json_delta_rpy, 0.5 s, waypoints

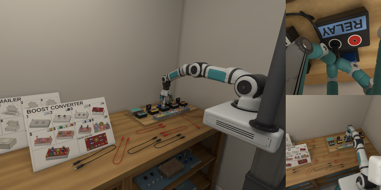R 804 -195 74, 10 -11 -99, 94 34 5, 2, tips 0 -8 131, 100 -32 140, 5 9 134, -7 6 133, -99 -33 140. Base. Camera -197 864 570, 76 -59 -28, -60 -80 4

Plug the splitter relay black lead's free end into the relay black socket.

{"arm": {"position": {"x": -3.2, "y": 0.3, "z": -21.9}, "rotation": {"roll": 0.0, "pitch": 0.4, "yaw": 0.0}, "grip": 0.00, "thumb": {"thumb_x": 0.0, "thumb_y": 12.8, "thumb_z": -9.8}, "index": {"index_x": -4.5, "index_y": 1.0, "index_z": 2.2}, "middle": {"middle_x": -7.9, "middle_y": -13.2, "middle_z": -11.5}, "ring": {"ring_x": 9.0, "ring_y": -9.4, "ring_z": -10.6}, "little": {"little_x": 7.4, "little_y": 2.8, "little_z": 4.4}}, "base": {"forward": 0.0, "left": 0.1, "turn_left": 0.0}}
